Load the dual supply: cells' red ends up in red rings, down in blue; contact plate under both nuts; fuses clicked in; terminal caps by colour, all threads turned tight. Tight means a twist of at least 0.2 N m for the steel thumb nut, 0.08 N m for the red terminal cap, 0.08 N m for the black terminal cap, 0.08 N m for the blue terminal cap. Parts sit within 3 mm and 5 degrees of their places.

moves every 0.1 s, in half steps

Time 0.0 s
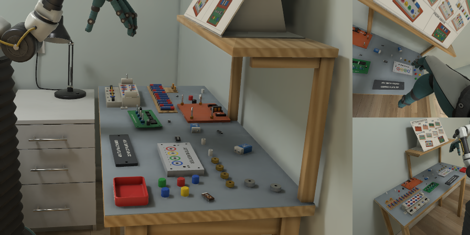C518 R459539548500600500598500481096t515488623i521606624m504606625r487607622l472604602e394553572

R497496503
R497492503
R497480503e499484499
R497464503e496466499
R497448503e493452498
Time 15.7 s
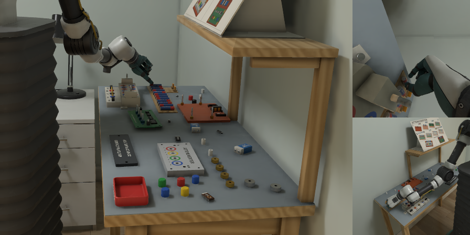C518 R478612713569572509483504598005t515532624i515561625m506544575r490540567l478539560e427556612

R499516499
R497506500
hold
hold
hold
Rt500505500i500496500
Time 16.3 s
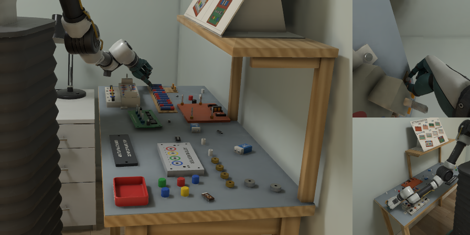C518 R478614713569572510482504598005t515532624i515561625m506544575r490540567l478539560e427555612

hold
Rt501500500i500496500
Rt501503499m500500499r500500499
Rt501508498i501494498m500500498r500500498l501500498
Rt501513496i502490496m500500497r500500497l501500497
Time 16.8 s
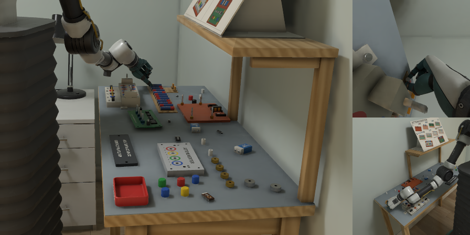C518 R478614713569572510482504598002t515534625i516558626m506544573r490540565l479539559e427555612

R497494497t501513496i502490496m500500497r500500497
R497486497t501513496i502489496m500500497r500500497l501500497
R497472497500506508500m500500497r500500497
R496454496497514523500m500500497r500500497l501500498
R489438488498524541500m500500497r500500497l500500498
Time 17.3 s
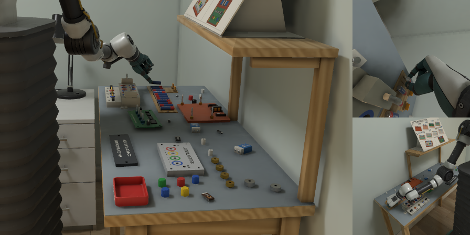C518 R477609712561579505489503599001t515535624i516558625m507544569r490540561l480539555e427556612

R476426475497534558500
R467424463502540568500m500500497r500501497l500500498
R463428455506540569500
R463434447510540571500m500500497l500501498
R464442443514540570500
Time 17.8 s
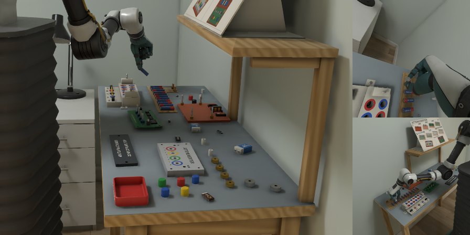C518 R468594703512599497518501598001t515535624i516558625m507544565r491541558l479539552e434558605

R464450437520542570500m500501498r499501499l500501499
R465462434524544568500
R465480434530544568500
R466504436535542566500m500500499r500501499l500501499
R473532443534538556500
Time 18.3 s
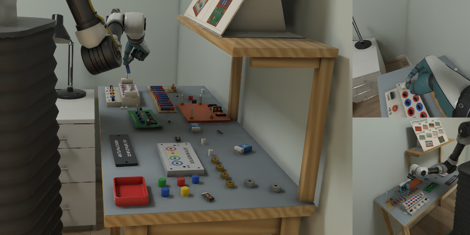C518 R456587686454583531556500583002t515535624i516558625m507545563r490542556l478541551e448561576

R482554461529530542500
R493554481521518524500
R497536494510508510500
R499516501
hold
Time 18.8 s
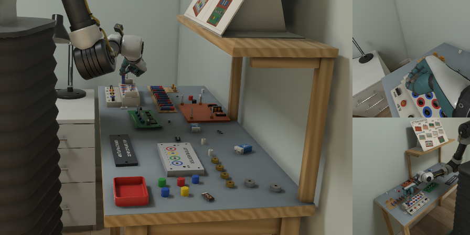C518 R454596683446571546565500576002t515535624i516558625m507545563r490542556l478541551e445562563

hold
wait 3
R499498501
R497500503
hold
hold
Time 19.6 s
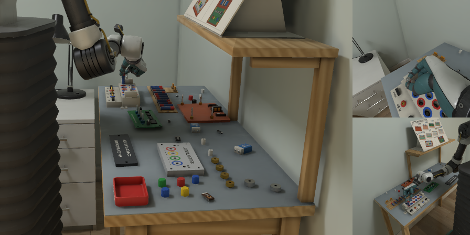C518 R454597683447571546565500576002t515535624i516558625m507545563r490542556l478541551e445562564

hold
R499504499500500503500
R499510499500500506500
R500522500
R500532500t502512496r500501500
R497534500
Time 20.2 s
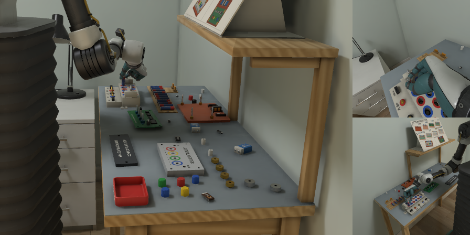C518 R454601683445570546565501576002t515535624i516558625m507545563r490542556l478541551e444562564

R497526500
R497514500
hold
hold
R499496501
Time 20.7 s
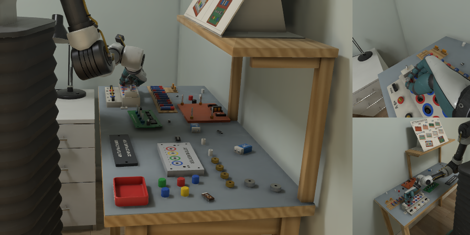C518 R454606683445570546565501576001t515535624i516559625m507545563r490543556l478541551e443562565

hold
hold
Rt501506498i501494498
Rt499500500i500499500
Rt500498500i500502500
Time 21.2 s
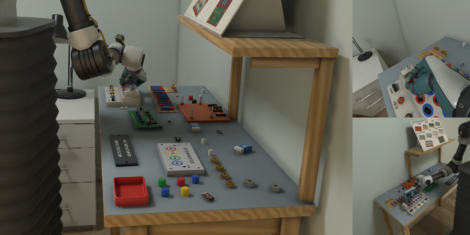C518 R454605683445570546565501576003t515534624i516559625m507545563r490543556l478541551e443562565

hold
hold
hold
R497494500
R499488501
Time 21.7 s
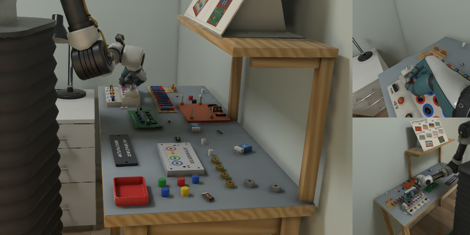C518 R454605683445570546565501576005t515533624i516561625m507545563r490543556l478541551e443562565

R501470501497498497500
R503444503492494491500
R510424510483484477500m500499503r500499502l500499501
R521420522471470458500m500500504r500497504l500499503
R530432532464462446500t500499500i499501500m500497506r500498506l501498507
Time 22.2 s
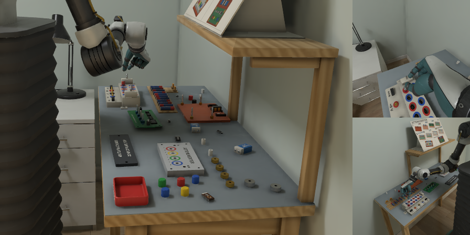C518 R458590685456586526553501585005t515533624i516561625m507544566r490541559l478540553e449560570

R536452540463458436500m500499507r500499504
R536476543466456430500m500500504l500500503
R536492546472454427500m499501504r500500502l500500502
R534508545477456427500
R533524543484456426500r500500502
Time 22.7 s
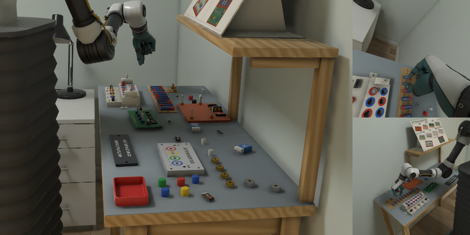C518 R469587695506600497521502598005t515532624i515562625m506543572r490540563l478539558e440559599

R530540543490458426500m500500502r500500502l501500501
R528556540496458426500r500500502
R521570533501464435500l500500501
R512578521504470446500
R504570513505478462500
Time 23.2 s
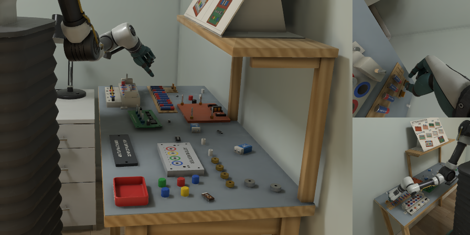C518 R479601705561579503489504599005t515532624i515562625m506543574r490540566l479539560e429559604

R499554504505484479500
R496532499504492490500
hold
hold
hold
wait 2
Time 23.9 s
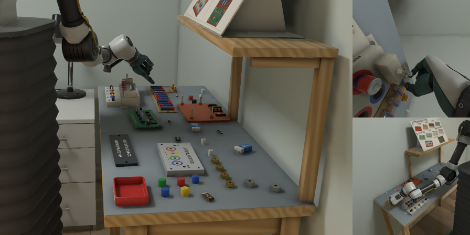C518 R479609706569572510483503598005t515532624i515562625m506543574r490540566l478539560e428560603

R500498497
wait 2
R497496497
hold
R497498497
R497510500
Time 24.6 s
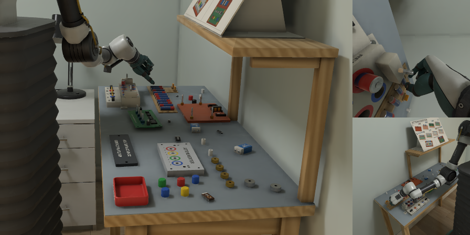C518 R479609705569572510483503598005t515532624i515562625m506543574r490540566l478539560e428560603

R496524499500502500500
R496524499
R497516500
hold
R499500499
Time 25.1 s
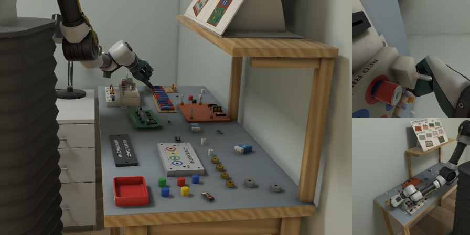C518 R479614705569572509484503599005t515532624i515562625m506543574r490540566l478539560e428559604

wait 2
Rt500504500i500496500
hold
Rt500504500i500495500
Rt500502499i500498499
Rt501506498i501494498m500500499r500500499l501500499
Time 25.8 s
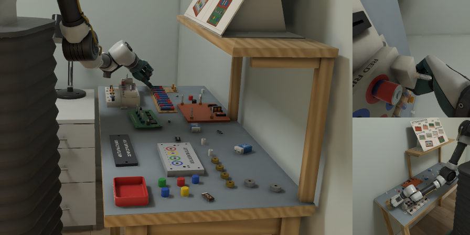C518 R479614705569572509484503599003t515534625i515560626m506543574r490540566l478539560e428559604

Rt501510496i502490496m500500497r500500497l501500497
R499492499t501510497
R499486499t501507498i501492498m500500497r500500497l501500497
R500476497499498504500t500504499i500496499m500500497r500500497l500500497
R500468492497496511500m500500497
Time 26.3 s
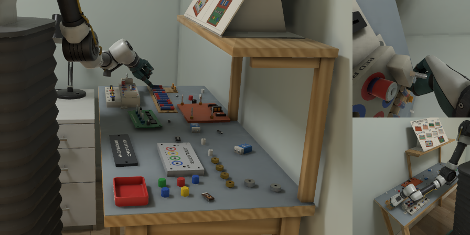C518 R479613705568573509483504598002t515534624i516559625m506543570r490540562l479539556e428560604

R498464480495492521500m500500497r500501498l500501498
R491464464494486531500m500500497
R488462453491482539500t501506498i501494498
R483460439488480548500t501507498i501493498m500501498r499501499l500501499
R480458427485476553500t501509497i501492497m500501498r499501498
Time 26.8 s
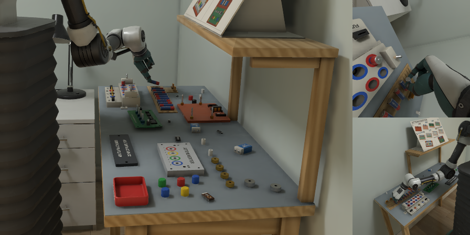C518 R477605698547588511472503596002t515534624i516559625m506544567r490541560l479540554e439561594

R476458417480474558500t501510497i502491497m500501497l500501498
R473462415475472558500t501511497i502490497r500501498
R473464412471472559500m500500498r500501498
R473468412468472559500
R473472415464474557500i501489496r500501499l500500499
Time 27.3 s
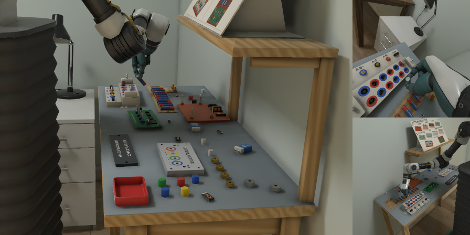C518 R467596673493600494446501584002t515535624i516559625m506545563r490542557l478541552e466550580

R475478419461474554500
R476486426457474553500
R476494432452472554500
R483504450458476546500
R489514474468482530500
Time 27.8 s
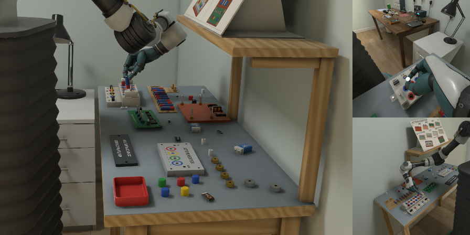C518 R461593655459581458428500569002t515535624i516558625m506545563r490543556l478541551e470545588

R493516490480490517500
R496514496
Rt500508498i501493498m500500499
Rt500505499i500496499m500500501
Rr500499501l501500501
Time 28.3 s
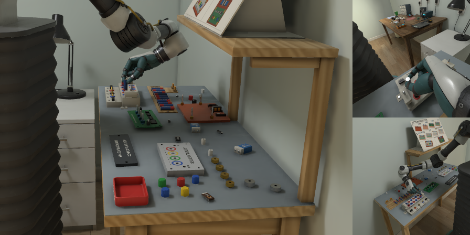C518 R460596652454571446424500565002t515534624i516559625m506545563r490543556l478541551e466546595

R497498500m500499503r500499502l501500502
Rl501499502
R499498501i501495498r500500502
R499500501
R499504501
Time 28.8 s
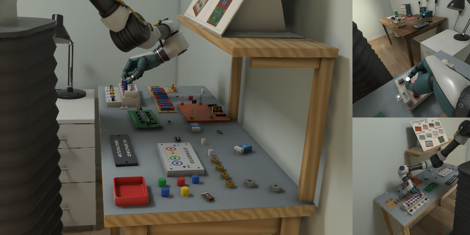C518 R460597652454571446424500565002t515534624i516559625m507544566r490542559l479540553e466546596

R499512499
R497520497
R497528497
R497528500
R497524500
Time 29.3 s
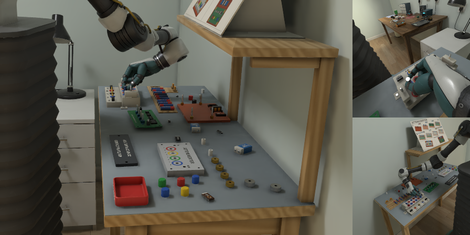C518 R460603652454571446424500565002t515534624i516559625m507544566r490542559l479540553e464547599

R497514500
hold
hold
hold
hold
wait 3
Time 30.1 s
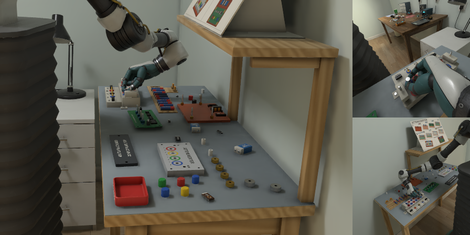C518 R460605653454571446424500565002t515534624i516559625m507544566r490542559l479540553e463547600

Rt500503499i500497499m500500501
Rt500501500i500499500m500500501
R497494500t500498500i500502500m500500499
R497486500m500500499
R500480500501500499500
R501474501509504492500m500500501
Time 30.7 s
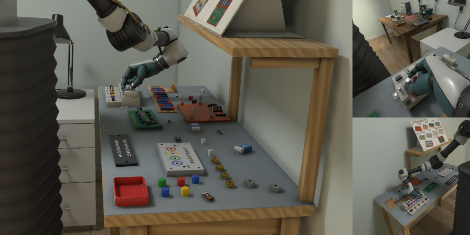C518 R460603653455571447424500565005t515532624i516561625m507544566r490542559l479540553e463547599

R504474510517510483500m500499503r500498503l500499502
R512476527530520468500m500498504r500499504l500498503
R520480547543528456500m500498504r500499505
R524488563546530447500m500499503r500500504l500500502
R525496573545530443500m500500502r500500502l501500502
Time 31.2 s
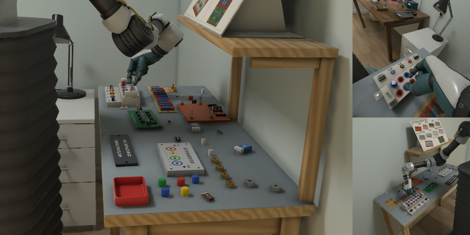C518 R464600661470591473435501576004t515532624i516561625m507542570r490541564l479538556e469547582

R528504581541530439500m500501502r500500502
R530510583538530439500l500500502
R527514580532530438500m500501502
R525516575528528437500
R523518570522526440500l500500501
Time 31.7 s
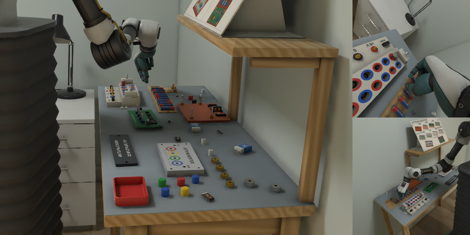C518 R474602683519598506458502591004t515532624i516561625m507543573r490541566l478539559e451559584

R520520564520524442500m499501501
R515522553515522447500
R509524541511520451500
R502522528508516462500
R497516514505510473500
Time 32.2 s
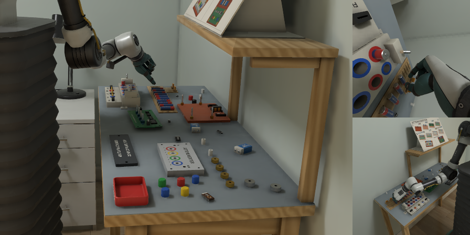C518 R480608697564576510480503598005t515532624i516561625m506544574r490541566l478539559e431562594

R496508504503504486500
hold
hold
R497498500
hold
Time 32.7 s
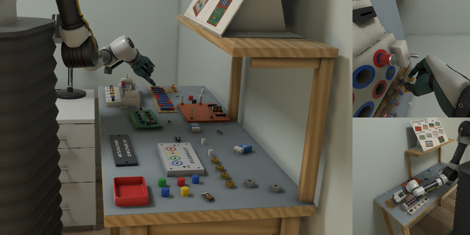C518 R480609698568572510482503598005t515532624i516561625m506544574r490541566l478539559e429563595

R497506500
R496522499
R496528499
R497522500
R499510499
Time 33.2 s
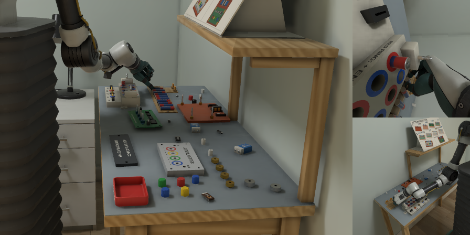C518 R480614698568572510482503598005t515532624i516561625m506544574r490541566l478539559e429562596

R499502499
Ri499501500
hold
hold
hold
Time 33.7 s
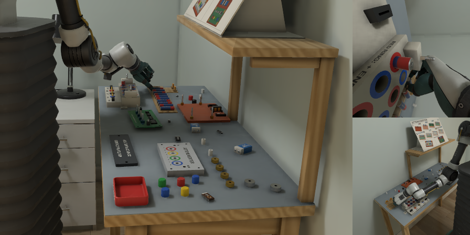C518 R480615698568572510482503598005t515532624i515561625m506544574r490541566l478539559e429562596

Rt500505500i500497501
hold
Rt500501500i501495500
Rt501503499
Rt501507497i501492497m500500499r500500499l501501499
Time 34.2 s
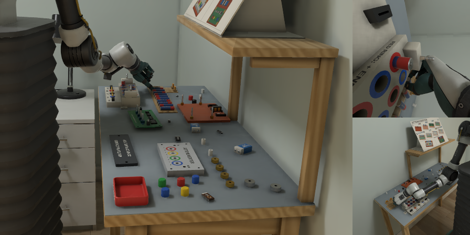C518 R480614698568572510482503598003t515533625i516560626m506544574r490541566l478539559e429562596

Rt501512496i502489496m500500497r500500497l501501497
R499498499t501513496i502488496
R499492499i502488496m500500497r500500497l501500497
R499484499499502501500m500500497r500500497l500500498
R499470499498506510500t501509498i501492497m500500497l500500498
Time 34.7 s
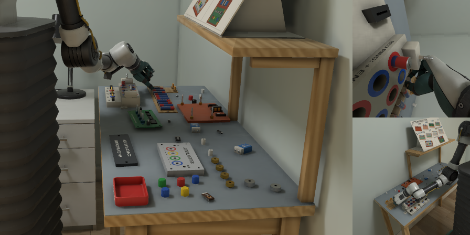C518 R480614698568573510483503598001t515535624i516558626m506544570r490541562l479539556e429562596

R494456497497510525500t501506499i501495499m500500497r500500497l500500498
R482446487496518548500i501495498m500500497l500501498
R468442478496522565500i501494498r499501498
R460444470497524572500t501508498i501492498m500500498
R458448465500526575500t500509497i501492497m500500498r500501498l500501499
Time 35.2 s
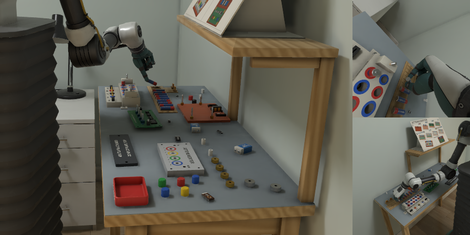C518 R475604695538592501495502600002t515534625i516559626m506544567r490541559l479540553e436561595

R458456460503526575500t500511497i501490497m500500497r500501498
R460462458506526575500t501512496i502489496r500501498l500501499
R461468457508526575500t501513496i502488496m500501498r500501498l500501499
R463476453511528575500
R466486453517528575500
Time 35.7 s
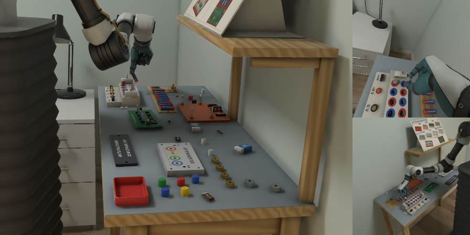C518 R462594685474596504517500599002t515535625i516559626m506545563r490542557l478542552e455557578

R471496456520528573500
R482508470517522558500
R492516483512514538500
R497516494505508517500t501510497i501490497
R500512500t501507498i501493498
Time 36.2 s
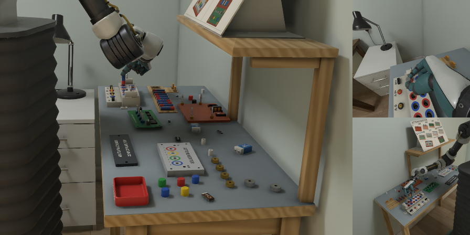C518 R455595677434571524535500594002t515535625i516559626m506545563r490543556l478542551e464552564

Rt501506498i501495498m500499502r500500501l501499501
Ri501494498r500499502l501499502
Rm500499503
Rr500500502
R499498499
R499500499
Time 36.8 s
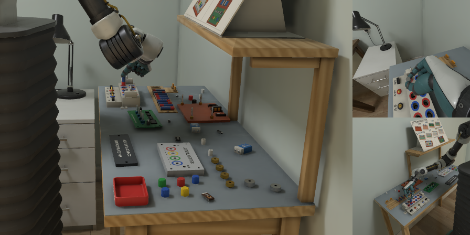C518 R456596677434571525535500594002t515535624i516559626m506544566r490542559l479541553e463552564

R500504497
R500510497
R499516499
R497524500
R497530500
